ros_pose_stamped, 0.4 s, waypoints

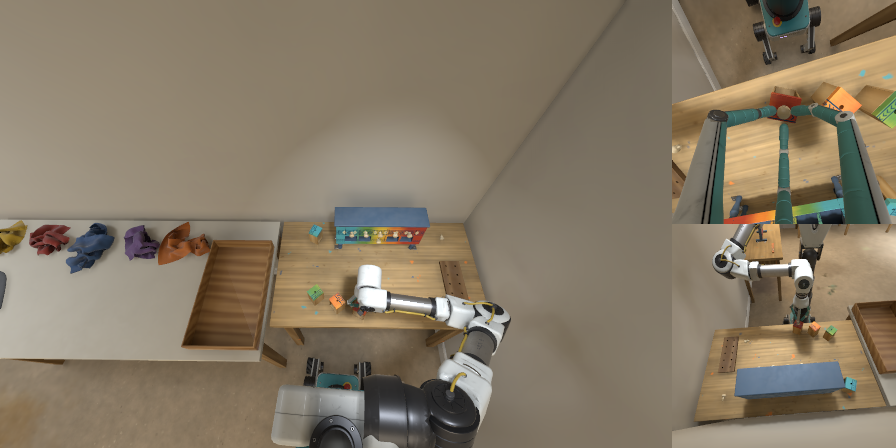R 375 -82 929, 0 0 -100, 67 74 0, 25, tips 0 -20 199, 16 9 199, -16 9 199. Base. Camera 45 -2 2040, 54 4 -84, 8 -100 0
pose: {position: {x: 0.3752, y: -0.0817, z: 0.9289}, orientation: {x: -0.362, y: -0.932, z: -0.002, w: 0.000}}
gripper: {position: 0.0255}
thumb: {thumb_x: 0.0000, thumb_y: -0.0203, thumb_z: 0.1991}
index: {index_x: 0.0163, index_y: 0.0092, index_z: 0.1989}
middle: {middle_x: -0.0160, middle_y: 0.0091, middle_z: 0.1989}
base: {forward: 0.0000, left: 0.0000, turn_left: 0.000}

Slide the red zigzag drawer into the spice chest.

pose: {position: {x: 0.3742, y: -0.0823, z: 0.9304}, orientation: {x: -0.347, y: -0.938, z: 0.002, w: 0.000}}
gripper: {position: 0.0348}
thumb: {thumb_x: 0.0000, thumb_y: -0.0242, thumb_z: 0.1998}
index: {index_x: 0.0207, index_y: 0.0123, index_z: 0.1997}
middle: {middle_x: -0.0206, middle_y: 0.0116, middle_z: 0.1995}
base: {forward: 0.0001, left: 0.0000, turn_left: 0.000}
